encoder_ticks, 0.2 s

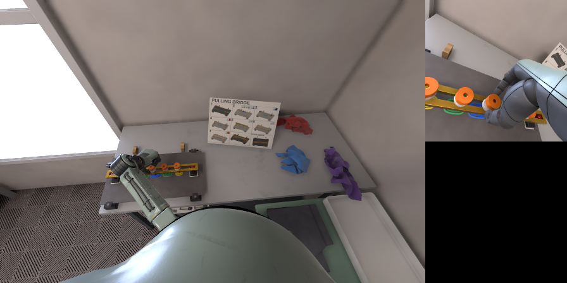R joints -54 17 88 -31 -85 55, 492 409 135, -1 -1 -100, 100 -7 -1, 23, tips 20 27 148, 20 85 150, 8 52 90, -14 49 80. Torso joints 836. Base. Head 10 53. Camera 103 13 948, 60 11 -80, 17 -98 0
1432,2241,3051,1697,1082,2675,23,20,27,148,20,85,150,8,52,90,-14,49,80,836,0,0,2048,2162,2648

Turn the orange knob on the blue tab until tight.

1469,2201,3105,1790,1176,2477,23,20,27,148,20,84,150,8,52,89,-14,49,80,836,0,0,2048,2160,2648
